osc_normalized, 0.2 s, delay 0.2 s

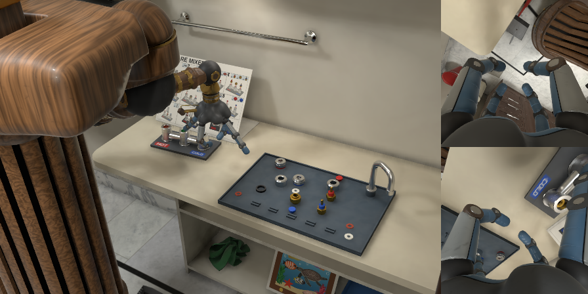R 674 -88 100, 1 1 -100, 96 -27 1, 33, tips 0 -26 163, 143 0 160, 0 26 163, -146 0 158. L 436 299 276, 0 0 -100, -26 -96 0, 60, tips 0 40 179, 39 0 179, 0 -40 179, -40 0 179. Base. Camera -692 -786 1067, 75 37 -54, 40 -91 -6

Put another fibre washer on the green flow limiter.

[-0.096, -0.281, -0.013, -0.007, -0.006, -0.146, 0.67, 0.000, 0.000, 0.000, 0.000, 0.000, 0.000, 0.000, 0.000, 0.000, 0.000, 0.000, 0.000, 0.000, 0.000, 0.000, 0.000, 0.000, 0.000, 0.39, 0.000, 0.000, 0.000, 0.000, 0.000, 0.000, 0.000, 0.000, 0.000, 0.000, 0.000, 0.000, 0.000, 0.000, 0.000]
